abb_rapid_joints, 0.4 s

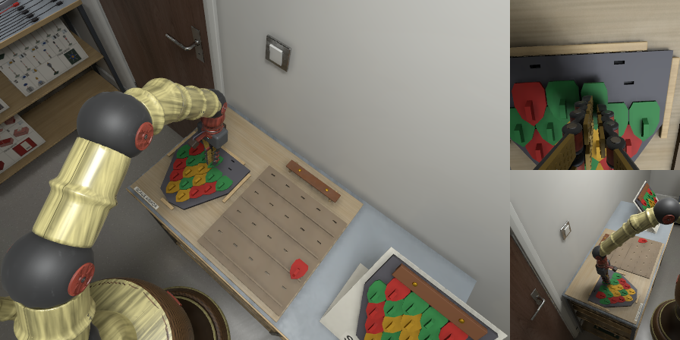R joints -20 35 28 75 3 48 18, 612 229 69, -12 -1 -99, 1 -100 1, 4. Torso joints 254. Base. Camera 284 -223 1042, 36 29 -89, 65 -76 2
MoveAbsJ [-20.4,35.0,28.2,75.5,2.6,47.9,18.3], vmax, fine, tool0;
g_MoveTo 4.2;
Set_torso [254.1];
Set_base [0.0,0.0,0.0];

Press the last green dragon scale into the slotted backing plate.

MoveAbsJ [-20.3,35.1,28.5,75.5,2.9,47.1,18.0], vmax, fine, tool0;
g_MoveTo 0.0;
Set_base [0.0,0.1,0.0];
